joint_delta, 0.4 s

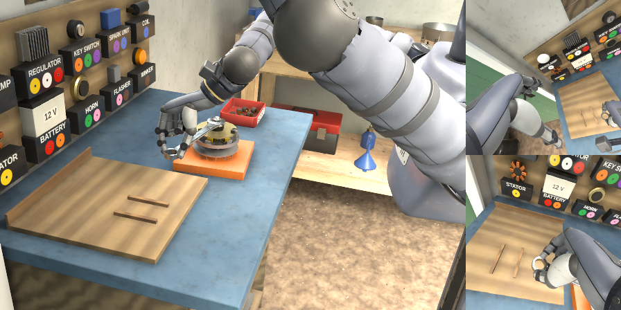R joints 107 20 -105 102 62 -67 116, 574 30 117, 10 36 -93, 96 -28 0, 12, tips 13 27 125, 15 63 125, 7 45 63, -10 43 56, -22 42 51. L joints 125 20 -75 65 -100 104 -132, 578 119 444, 0 0 -100, -100 -9 0, 96, tips 15 12 123, 21 -106 124, 4 -106 125, -13 -107 122, -28 -104 102. Torso joints 602. Base. Camera 331 877 570, 12 -88 -46, -98 -17 6

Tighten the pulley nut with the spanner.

R496493499479498491509488t506528490i503483493m500500500r500499500l500500500 L499499499496499498497500 B500500500
